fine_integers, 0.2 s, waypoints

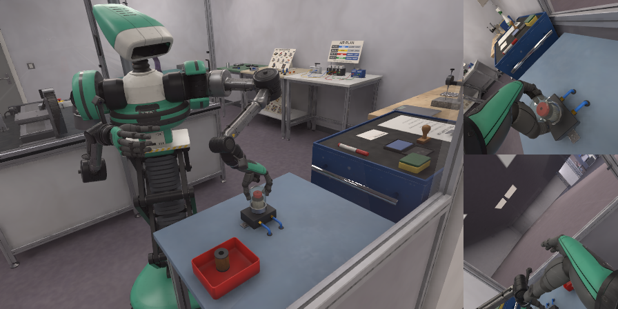R 420 36 353, 16 99 -4, 98 -15 8, 96, tips 15 -12 123, 21 106 124, 4 106 125, -13 107 122, -28 104 102. L 426 332 99, 0 -1 -100, 22 -97 1, 48, tips 16 -16 124, 23 -80 125, 6 -78 125, -10 -43 56, -22 -42 51. Base. Camera 1205 127 611, -90 15 -41, 20 98 -7
41971,3554,35302,-13176,-12257,-13636,9600,1495,-1206,12306,2111,10565,12424,395,10633,12532,-1254,10669,12163,-2814,10436,10223,42584,33158,9949,31092,3543,12,4773,1567,-1603,12426,2327,-7958,12528,587,-7795,12458,-984,-4304,5558,-2179,-4171,5096,0,0,0

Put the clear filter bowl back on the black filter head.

41989,3627,35322,-13187,-12264,-13634,9600,1492,-1200,12307,2112,10562,12425,393,10631,12533,-1256,10666,12164,-2814,10434,10224,42523,33225,9718,30937,-4211,41,3280,1721,-4523,11714,2245,-6375,12228,589,-6392,12105,-1000,-4247,5577,-2124,-4126,5129,-8,4,-1
